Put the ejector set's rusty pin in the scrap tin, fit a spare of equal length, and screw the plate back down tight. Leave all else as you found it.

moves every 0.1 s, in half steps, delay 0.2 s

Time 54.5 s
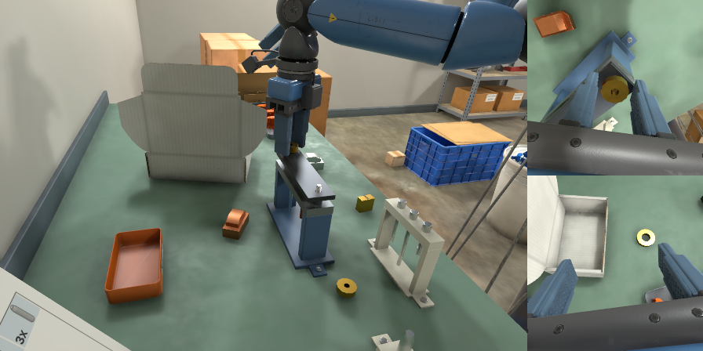C530 R502537458428569506491483598094e618526442 L514567390500600500561500580039e586508356

hold
hold
L500498500500546500500
L500498500500590500500
L500500500500604500500
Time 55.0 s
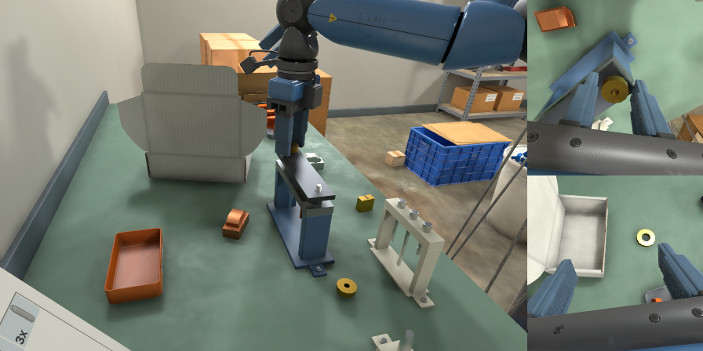C530 R502537458428569506491483598094e618526442 L514567390500600500570500571039e586508356

L502500499500606500500
L502498499500606500500
L500500500500606500500
L500500500500606500500
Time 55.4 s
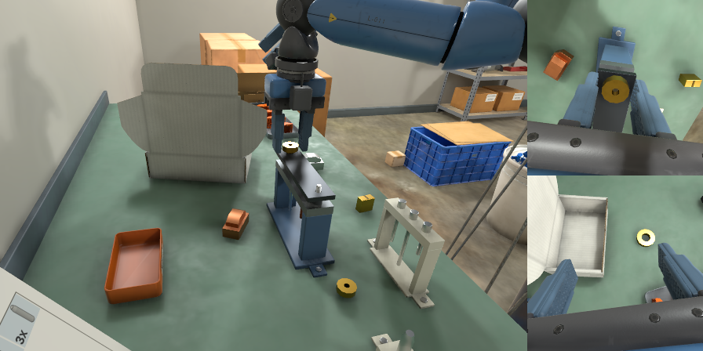C530 R502537458428569506491483598094e618526442 L514567390500600500600500499039e586508356

L500500500500608500500
L500500500500606500500
L500498500500606500500
L502498499500606500500
